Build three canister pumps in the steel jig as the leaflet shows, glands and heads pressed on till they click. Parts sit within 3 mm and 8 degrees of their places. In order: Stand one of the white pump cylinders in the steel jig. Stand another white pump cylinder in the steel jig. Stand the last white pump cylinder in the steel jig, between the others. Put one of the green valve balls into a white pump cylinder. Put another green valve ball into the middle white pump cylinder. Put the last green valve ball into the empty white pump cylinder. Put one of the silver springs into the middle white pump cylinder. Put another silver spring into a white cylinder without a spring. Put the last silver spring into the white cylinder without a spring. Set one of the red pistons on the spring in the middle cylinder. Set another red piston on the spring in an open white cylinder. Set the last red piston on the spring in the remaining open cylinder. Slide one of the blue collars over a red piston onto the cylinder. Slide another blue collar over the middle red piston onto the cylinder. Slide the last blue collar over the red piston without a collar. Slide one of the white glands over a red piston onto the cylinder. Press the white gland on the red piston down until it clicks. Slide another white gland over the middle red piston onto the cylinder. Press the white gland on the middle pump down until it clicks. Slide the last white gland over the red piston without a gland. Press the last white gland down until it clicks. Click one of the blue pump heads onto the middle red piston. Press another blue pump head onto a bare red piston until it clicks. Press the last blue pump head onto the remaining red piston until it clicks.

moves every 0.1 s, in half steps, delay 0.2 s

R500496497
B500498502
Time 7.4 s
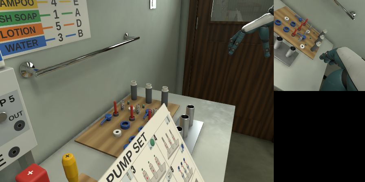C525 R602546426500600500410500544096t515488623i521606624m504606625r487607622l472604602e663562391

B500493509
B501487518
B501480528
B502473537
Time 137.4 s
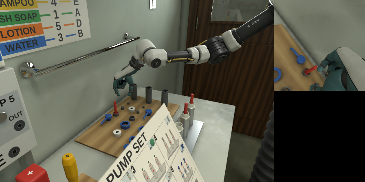C525 R481596447501600500401501511020t515523624i515571626m507543574r490540566l478539559e585551457

R484516500501494502500
R499508496
hold
hold
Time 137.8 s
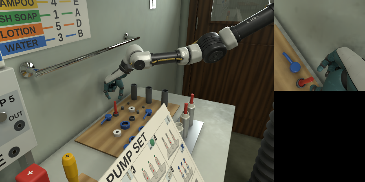C525 R471602450501600500400501507020t515523624i515571626m507543574r490540566l478539559e576545446

hold
hold
hold
R506494501
hold
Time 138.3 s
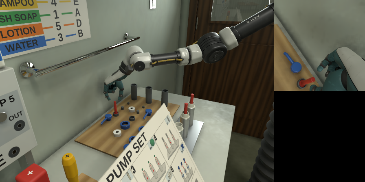C525 R471602449500600500400500506020t515523624i515571626m507543574r490540566l478539559e576545445

hold
R504494499
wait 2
R504506499t500505500i500494500
R505516497
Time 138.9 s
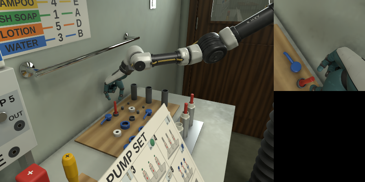C525 R471602450500600500400500506020t515523624i515571626m507543574r490540566l478539559e576546446

R505522495t500505500i500494500
R505520497t500504500i500494500
R504516499t500504500i500494500
R504510499t500504500i501494500
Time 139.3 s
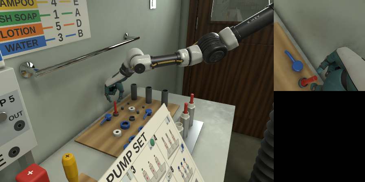C525 R471605449500600500400500506013t515527624i515566626m507543574r490540566l478539559e576546444

R504502499t500504500i501494500
Rt500504500i501494500
Rt500504500i501494500
Rt500501499i500497499
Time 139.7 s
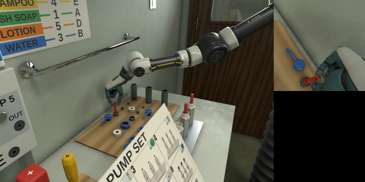C525 R471609449500600500400500506005t515532624i516559626m507543574r490540566l478539559e575545442

Rt501505498i501494497m500500499r500500499
Rt501509497i501491496m500500497r500500497l501500497
R504496499
Rm500500497r500500497l501501497
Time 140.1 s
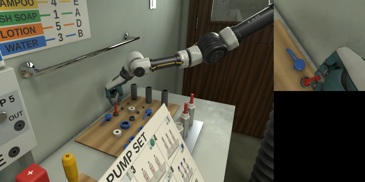C525 R471609449500600500400500506003t515532624i516556626m507543574r490540566l478539559e575545442

Rm500500497r500500497l501501497
R504488499m500500497
R504474499m500500497r500500497l500500498
R509452498500498500500m500500497r500501497l500500498
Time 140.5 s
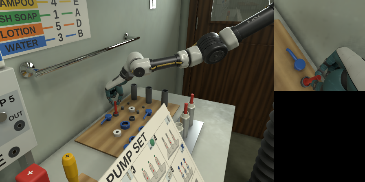C525 R471609449500600500400500506001t515533624i516556625m507544570r490540562l479540556e575545442

R512430493
R526420480500498500500m500500497r500501497l500501498
R543422461500498500500
R559430445
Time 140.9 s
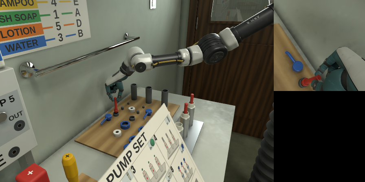C525 R472601449500600500400500505002t515533624i516556625m507544567r490540559l479540553e577547447

R571436431498496500500m500501498r500501499l500501499
R577444425
R580450419499496498500
R581456417r500501499
